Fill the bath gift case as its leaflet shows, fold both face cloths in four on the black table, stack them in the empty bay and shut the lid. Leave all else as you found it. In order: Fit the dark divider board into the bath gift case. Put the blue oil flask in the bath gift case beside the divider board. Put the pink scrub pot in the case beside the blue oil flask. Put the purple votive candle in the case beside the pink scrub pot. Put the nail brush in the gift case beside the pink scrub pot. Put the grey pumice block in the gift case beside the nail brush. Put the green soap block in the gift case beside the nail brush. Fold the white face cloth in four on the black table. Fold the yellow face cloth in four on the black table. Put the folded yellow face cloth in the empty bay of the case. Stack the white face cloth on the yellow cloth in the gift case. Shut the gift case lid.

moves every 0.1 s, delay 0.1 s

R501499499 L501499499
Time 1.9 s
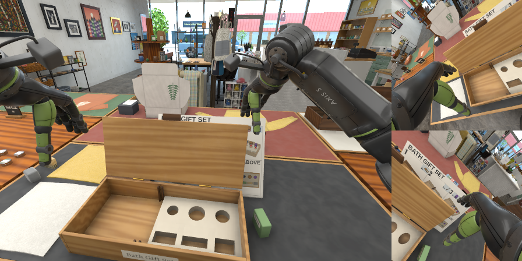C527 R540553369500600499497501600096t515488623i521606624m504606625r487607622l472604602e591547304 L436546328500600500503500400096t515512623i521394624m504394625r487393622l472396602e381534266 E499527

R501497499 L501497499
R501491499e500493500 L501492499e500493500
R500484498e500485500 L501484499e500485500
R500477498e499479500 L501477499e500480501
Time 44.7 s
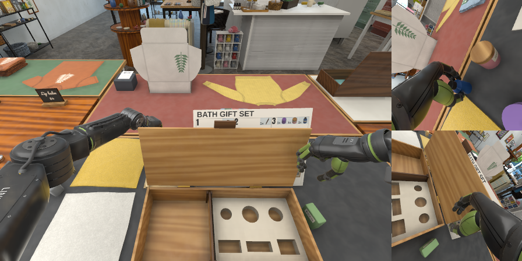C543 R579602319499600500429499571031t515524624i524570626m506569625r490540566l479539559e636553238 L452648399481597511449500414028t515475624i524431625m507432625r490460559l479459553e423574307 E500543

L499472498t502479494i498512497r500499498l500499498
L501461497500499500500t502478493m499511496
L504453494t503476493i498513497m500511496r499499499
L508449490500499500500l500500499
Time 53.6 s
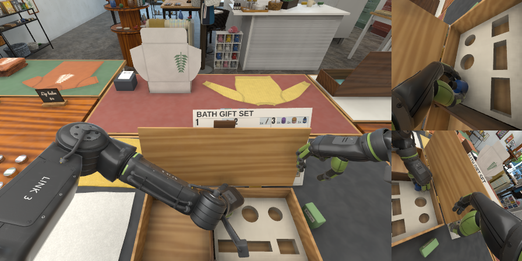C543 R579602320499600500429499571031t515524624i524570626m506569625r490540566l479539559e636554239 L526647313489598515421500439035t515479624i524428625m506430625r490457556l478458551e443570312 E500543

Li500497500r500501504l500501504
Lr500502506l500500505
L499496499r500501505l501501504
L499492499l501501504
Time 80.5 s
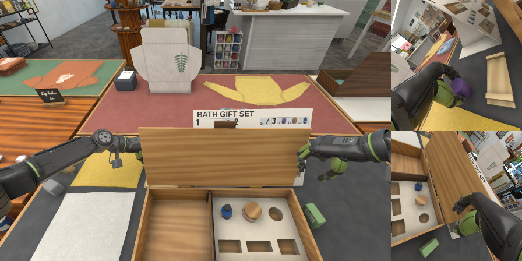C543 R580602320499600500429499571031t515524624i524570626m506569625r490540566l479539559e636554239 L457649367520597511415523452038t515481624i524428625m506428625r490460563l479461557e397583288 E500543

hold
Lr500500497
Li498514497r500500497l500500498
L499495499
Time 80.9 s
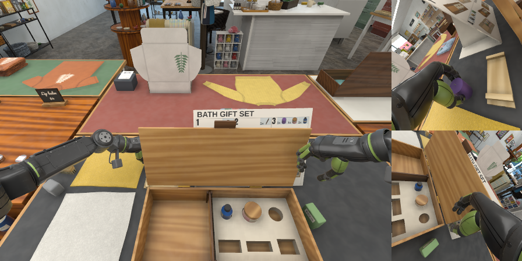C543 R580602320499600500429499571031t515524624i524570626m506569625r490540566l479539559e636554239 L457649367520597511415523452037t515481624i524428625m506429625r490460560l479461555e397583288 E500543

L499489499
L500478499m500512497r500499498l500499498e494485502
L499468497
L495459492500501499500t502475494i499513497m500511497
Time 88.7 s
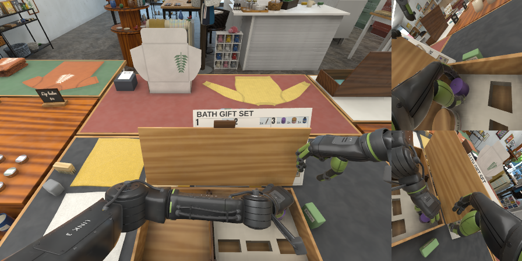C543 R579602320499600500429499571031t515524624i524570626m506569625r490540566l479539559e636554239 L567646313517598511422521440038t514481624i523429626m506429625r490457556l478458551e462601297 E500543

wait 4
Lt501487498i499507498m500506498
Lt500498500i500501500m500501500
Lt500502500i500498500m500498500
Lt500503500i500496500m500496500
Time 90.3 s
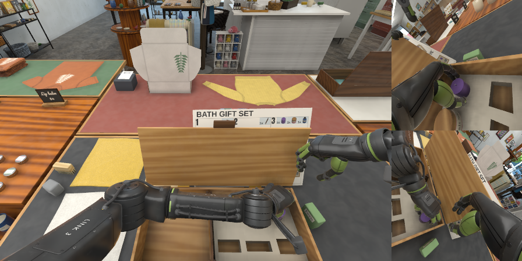C543 R579602320499600500429499571031t515524624i524570626m506569625r490540566l479539559e635554239 L567644313517598511422520440053t515487624i524420626m506419625r490461563l479461558e462600297 E500543

L498470499r500500502
L496462499500499500500r500499502
L489458500500498501500
L474462502499495501500e484477516
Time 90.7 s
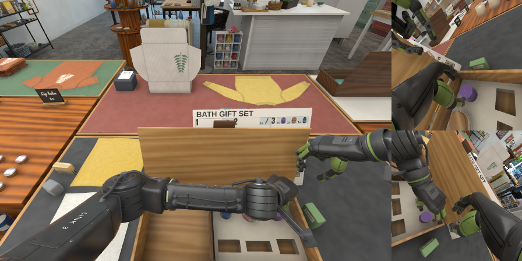C543 R579602320499600500429499571031t515524624i524570626m506569625r490540566l479539559e635554239 L563627313517598511424520438053t515487624i524420626m506419625r490460566l478461560e461595301 E500543

L461467505498492500500e473476517
L455471506497490500500e469483512
L453473506497490500500e470489507
L453473506497490501500e468490505
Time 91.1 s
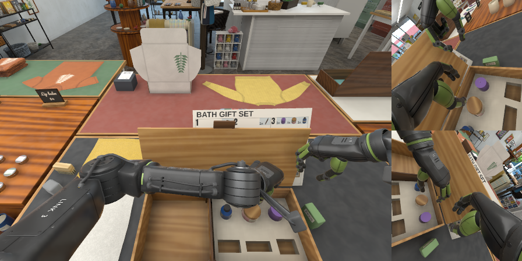C543 R579602320499600500429499571031t515524624i524570626m506569625r490540566l479539559e636554239 L547616316516598510432518429053t515487624i524420626m506419625r490460566l478461560e447587306 E500543

L453473506497490501500e469488504
L453473506497489501500e468487503
L453474506497489500500
L452473506497490500500
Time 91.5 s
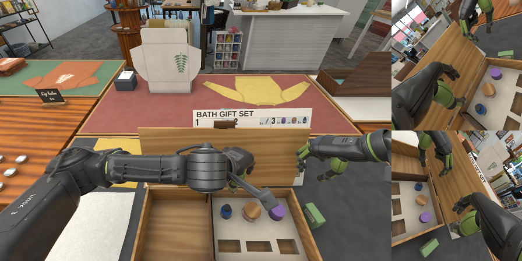C543 R579602320499600500429499571031t515524624i524570626m506569625r490540566l479539559e636554239 L524603319514599508446515417053t515487624i524420626m506419625r490460566l478461560e433582307 E500543

L452473506497490501500
L453473506497490501500
L453473506497490501500
L453473506497489501500e467481493
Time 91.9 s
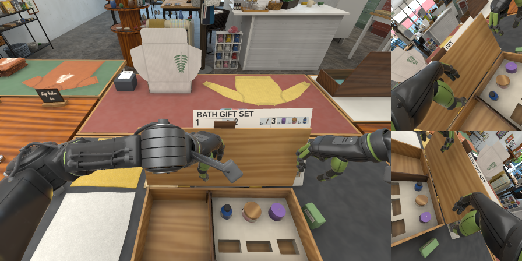C543 R579602320499600500429499571031t515524624i524570626m506569625r490540566l479539559e636554239 L506593321512599507457512410053t515487624i524420626m506419625r490460566l478461560e419577305 E500543

L452473507497489500500
L452473507497490500500
L452473506497490501500
L453472506497490501500
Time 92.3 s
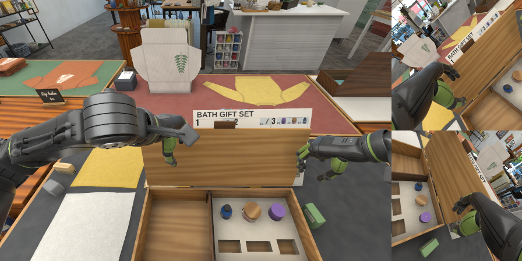C543 R579602320499600500429499571031t515524624i524570626m506569625r490540566l479539559e636554239 L486582324511599505472508404053t515487624i524420626m506419625r490460566l478461560e404569299 E500543

L453473506497490500500
L453474506497489500500e469480479
L451480506498488500500e467477473
L449490507498486499500e467487468
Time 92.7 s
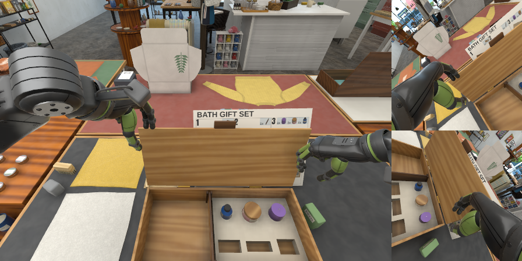C543 R580602320499600500429499571031t515524624i524570626m506569625r490540566l479539559e636554239 L466571327511599503488504401053t515487624i524420626m506419625r490460566l478461560e390560289 E500543

L449503507499484498500e471498465
L452517507500483498500
L454527506500482497500
L456531506500481497500
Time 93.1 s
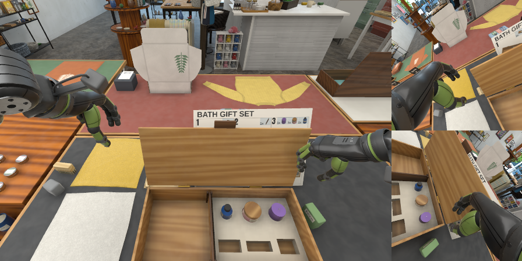C543 R580602320499600500429499571031t515524624i524570626m506569625r490540566l479539559e636554239 L445578330514599504514502401053t515487624i524420626m506419625r490460566l478461560e378562273 E500543

L457532505501482497500
L458532505501482497500
L458532505500482497500
L457532505500482497500
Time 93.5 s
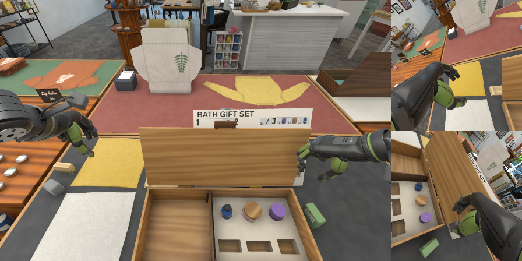C543 R580602320499600500429499571031t515524624i524570626m506569625r490540566l479539559e636554239 L424594334517598509543501410053t515487624i524420626m506419625r490460566l478461560e372563257 E500543

L457531506501481497500
L459530507501481498500
L460530509501481498500
L461527511500481499500
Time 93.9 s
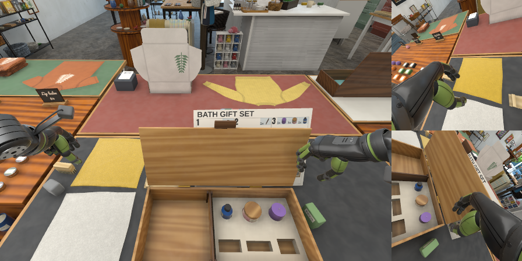C543 R580602320500600500429499571031t515524624i524570626m506569625r490540566l479539559e636554239 L408606337517597515564500423053t515487624i524420626m506419625r490460566l478461560e370562249 E500543

L463525513500482499500
L466523516500482500500
L467522517500481501500
L467522518500481501500
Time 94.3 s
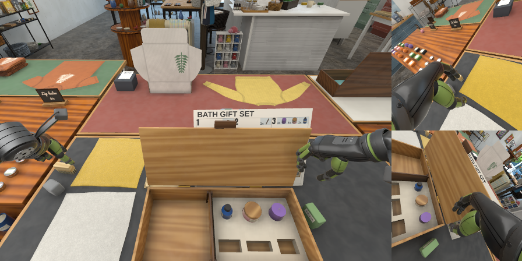C543 R580602320500600500429499571031t515524624i524570626m506569625r490540566l479539559e636554239 L393617344513597518583499444053t515487624i524420626m506419625r490460566l478461560e371566253 E500543

L467521518500481501500
L467521517500481501500
L468521517501482501500
L469520517501482501500
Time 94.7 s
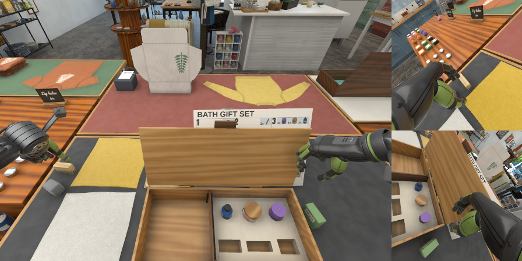C543 R580602320500600500429500571031t515524624i524570626m506569625r490540566l479539559e636554239 L378626352507597521595500469053t515487624i524420626m506419625r490460566l478461560e375574260 E500543

L473517515500484500500
L481511511500489500500
L489505506501494501500
L496501502
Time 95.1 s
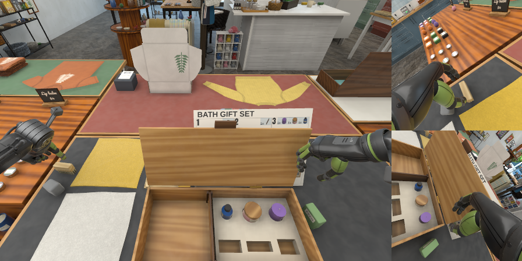C543 R580602320500600500429500571031t515524624i524570626m506569625r490540566l479539559e637554239 L369632357503597522599500486053t515487624i524420626m506419625r490460566l478461560e379578267 E500543

hold
L501499499500500500500
hold
Lt500509500i500490500m500491500
Lt500520500i500482500m500480500
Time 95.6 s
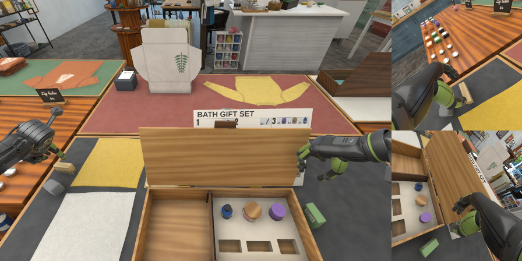C543 R580602320500600500429499571031t515524624i524570626m506569625r490540566l479539559e636554239 L368633357503597523599500486053t515487624i524420626m506419625r490460566l478461560e380578267 E500543

hold
Li500489499
hold
Li500497500
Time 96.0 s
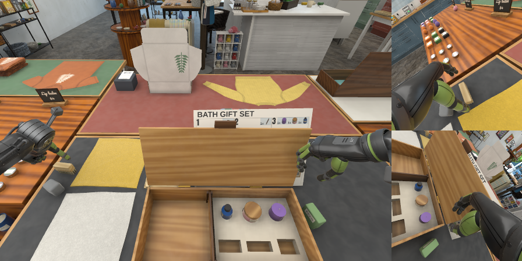C543 R580602320500600500429500571031t515524624i524570626m506569625r490540566l479539559e636554239 L369633357503597523599500486092t515507624i524401625m506400625r490460566l478461560e380578267 E500543

hold
hold
hold
hold
hold
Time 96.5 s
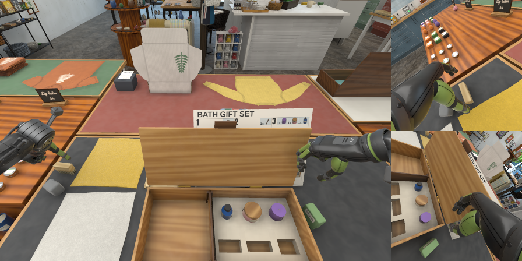C543 R580602320500600500429500571031t515524624i524570626m506569625r490540566l479539559e636554239 L368633357503597523599500486093t515507624i524399626m506400625r490460566l478461560e380578267 E500543

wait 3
L500500499
L500503499500499500500
L499508499
L499514500500499500500
L499519500e504505504
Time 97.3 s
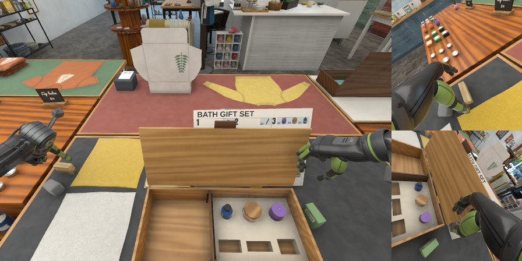C543 R580602320500600500429499571031t515524624i524570626m506569625r490540566l479539559e636554239 L368636357503597522599500487093t515507624i524399626m506400625r490460566l478461560e380580268 E500543

L500520499e504506504
L500519499e504506503
L500517499
L500514499
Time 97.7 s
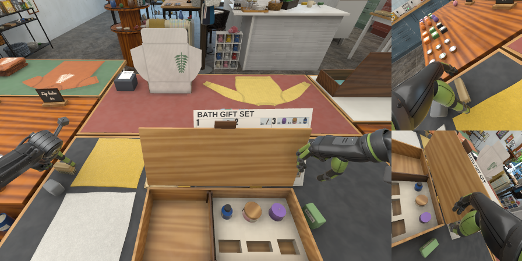C543 R580602320500600500429499571031t515524624i524570626m506569625r490540566l479539559e636554239 L368646357503597522599500488093t515507624i524399626m506400625r490460566l478461560e382583269 E500543

L500509499
L500504499
L500501499
hold
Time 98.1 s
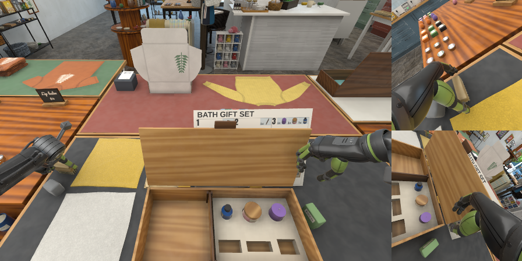C543 R580602320500600500429500571031t515524624i524570626m506569625r490540566l479539559e636554239 L368648357503597522599500488093t515507624i524399626m506400625r490460566l478461560e383584269 E500543

L500499499500499500500
hold
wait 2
Lt500497500i500503500m500504500
Lt500488500i500511500m500512500
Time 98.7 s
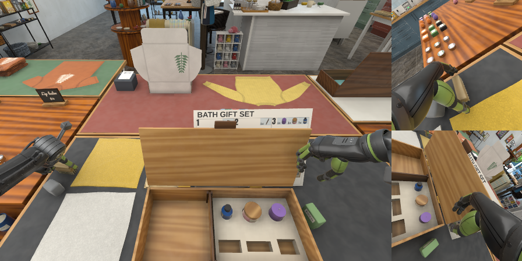C543 R580602320500600500429500571031t515524624i524570626m506569625r490540566l479539559e636554239 L368649357502597522599500488093t515507624i524399626m506400625r490460566l478461560e383584269 E500543

Li500511500m500512500
Lt500490500i500510500m500512500
Li500509500m500505500
Lt500499500i500503500m501500500
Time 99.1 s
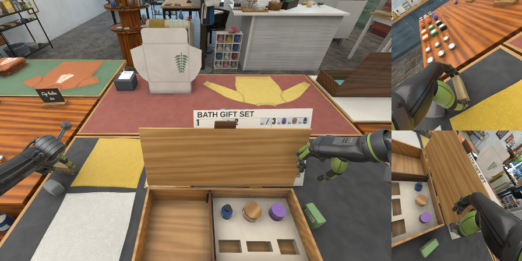C543 R580602320500600500429500571031t515524624i524570626m506569625r490540566l479539559e636554239 L368649357502597522599500488068t515495625i524412626m506413625r490460566l478461560e383584269 E500543

Lt500498500i500498500m500501500
Lt500487500i500502500m500506499r500500498l501500498
Lt501477499i499508500m500511499r500500497
Lt501473497i499512499m500514498l501500497
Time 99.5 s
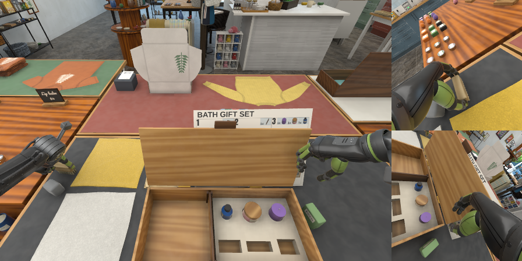C543 R580602320500600500429500571031t515524624i524570626m506569625r490540566l479539559e636554239 L368649357502597522599500488066t515493625i524413626m506413625r490460564l479461558e383584269 E500543

Li499512499r500500497l501500497
Lt501474497i499513499m500515497r500500497
Lr500500497l501500498
Lr500500497l500500498
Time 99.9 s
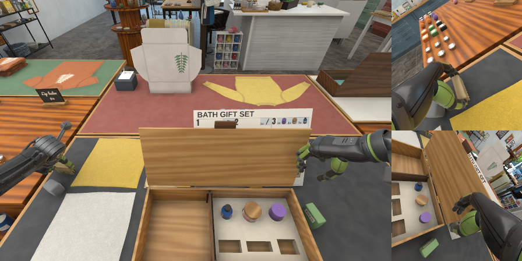C543 R580602320500600500429500571031t515524624i524570626m506569625r490540566l479539559e636554239 L368649357502597522599500488064t515493625i524413625m507413625r491460560l479461555e383584269 E500543

Ll500500498
Lr500499497l500500498
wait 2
L501499500r499499499l500499499
hold
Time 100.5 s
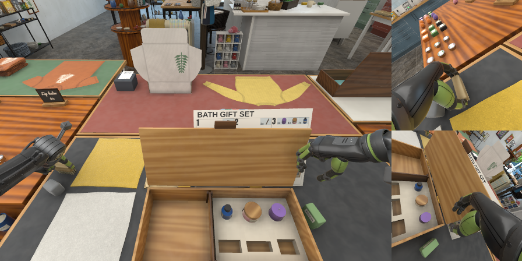C543 R580602320500600500429500571031t515524624i524570626m506569625r490540566l479539559e636554239 L368649357502597522599500488064t515493625i524413625m507413625r491459558l479461553e383584269 E500543

hold
Lr500499499l500499499
hold
L500497499
L501493499
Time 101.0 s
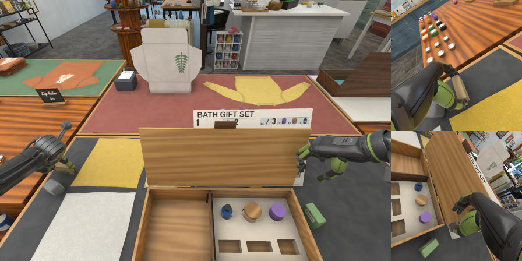C543 R580602320500600500429500571031t515524624i524570626m506569625r490540566l479539559e636554239 L368648358502597522599500488064t515493625i524414625m507413625r490458556l478459551e383584269 E500543

L500485499
L500475499
L503465498500502500500
L509459495500505500500
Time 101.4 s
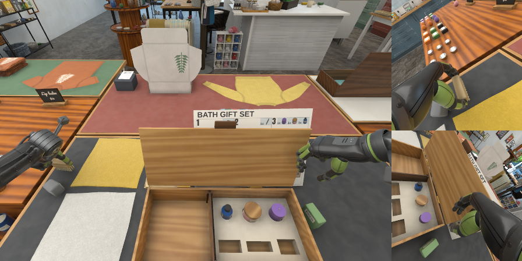C543 R580602320500600500429500571031t515524624i524570626m506569625r490540566l479539559e637554239 L369639357502597522599500487064t515493625i524414625m507413625r490458556l478459551e381581268 E500543

L516460492500510500500
L524470489500515500500
L530479486499517500500
L532482485499518499500
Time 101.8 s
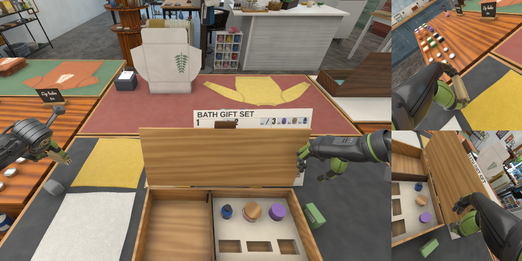C543 R580602320500600500429500571031t515524624i524570626m506569625r490540566l479539559e636554239 L380625352507598521594501465064t515493625i524414625m507413625r490458556l478459551e376574262 E500543

L532481486499519499500
L531482486500519499500
L532482486500519499500
L532482486499519500500
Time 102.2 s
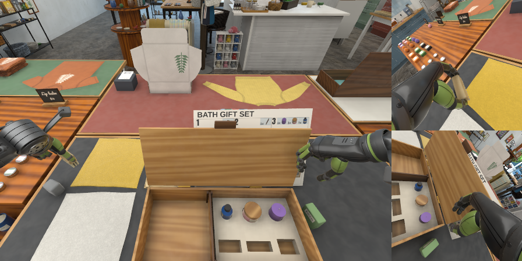C543 R580602320500600500429500571031t515524624i524570626m506569625r490540566l479539559e636554239 L393618347513598518582500443064t515493625i524414625m507413625r490458556l478459551e373569255 E500543

L532481486499519500500
L531481487500519499500
L531482487500519499500
L532482486499519499500
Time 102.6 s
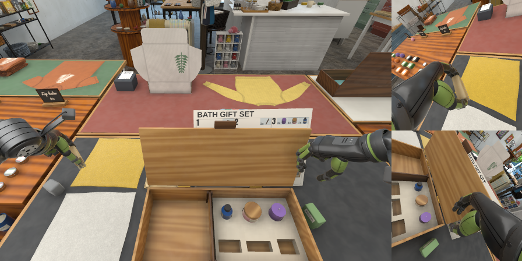C543 R580602320500600500429500571031t515524624i524570626m506569625r490540566l479539559e636554239 L407610342517598513563499422064t515493625i524414625m507413625r490458556l478459551e371565252 E500543

L532482486499519499500
L532481486500519500500
L532481486500519500500e500493502
L532482486499518499500
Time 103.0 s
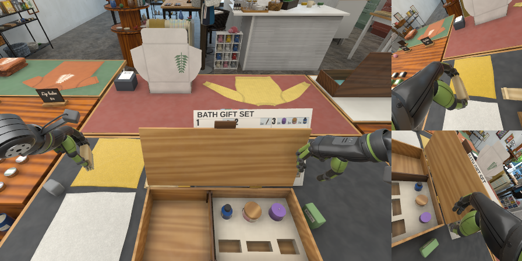C543 R580602320500600500429500571031t515524624i524570626m506569625r490540566l479539559e636554239 L421603336520598506538498407064t515493625i524414625m507413625r490458556l478459551e370563252 E500543

L531482486499518499500
L532482486500519499500
L532482486500519499500
L532481486499519499500
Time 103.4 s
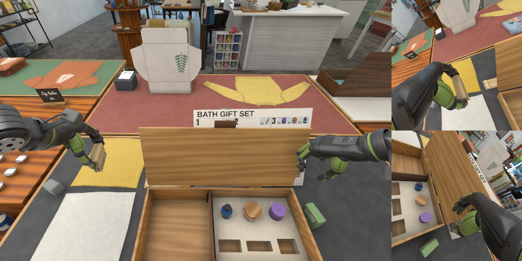C543 R580602320500600500429500571031t515524624i524570626m506569625r490540566l479539559e636554239 L435595330522598500511497401064t515493625i524414625m507413625r490458556l478459551e371562255 E500543

L532482486499519500500
L533482487500519500500
L533484486500518499500
L535488485499518499500
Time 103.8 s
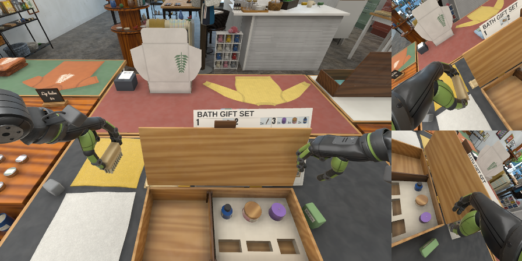C543 R580602320500600500429500571031t515524624i524570626m506569625r490540566l479539559e636554239 L449588324521598493483496402064t515493625i524414625m507413625r490458556l478459551e374564263 E500543

L538494485499519500500
L541502485500519500500
L543509484500519499500
L546514483500519499500e520513528
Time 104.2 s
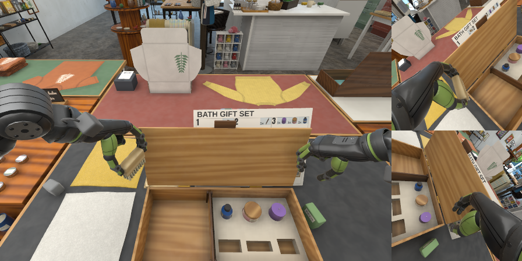C543 R580602320500600500429500571031t515524624i524570626m506569625r490540566l479539559e636554239 L467589318518597486455496411064t515493625i524414625m507413625r490458556l478459551e381569275 E500543

L547517482501518499500
L547517482501518499500
L547518483500519499500
L547518483500518499500t500474497i500512500m499515498r500499499l500499500
